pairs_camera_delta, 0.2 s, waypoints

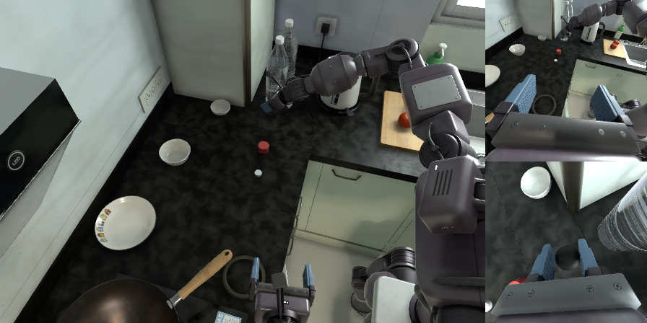R 104 -229 1371, -53 16 83, 56 -67 49, 40. L 79 224 701, 9 -58 81, 99 12 -2, 94. Camera 1050, -2 -61 -80

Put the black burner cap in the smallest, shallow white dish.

R: position x=-47 y=-17 z=-33 rotation rx=+0.1 ry=+1.0 rz=+1.7 grip=-39 | L: position x=+0 y=+0 z=+0
